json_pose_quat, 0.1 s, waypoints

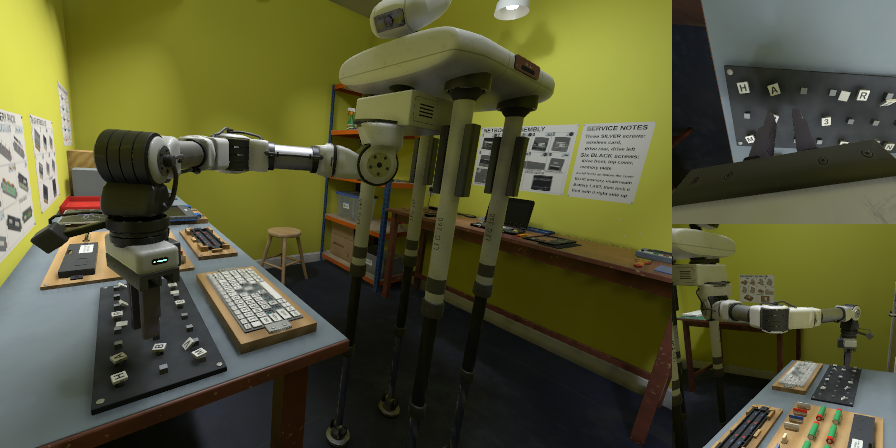R 775 149 43, -1 0 -100, 28 -96 0, 24. Base. Camera 803 602 284, -59 -78 -21, -81 59 8
{"arm": {"position": [0.775, 0.149, 0.043], "rotation": [0.001, 0.990, 0.143, -0.004], "gripper": 0.024}, "base": [0.000, 0.000, 0.000]}

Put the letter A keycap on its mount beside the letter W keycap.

{"arm": {"position": [0.808, 0.164, 0.021], "rotation": [-0.001, 0.985, 0.173, 0.000]}}
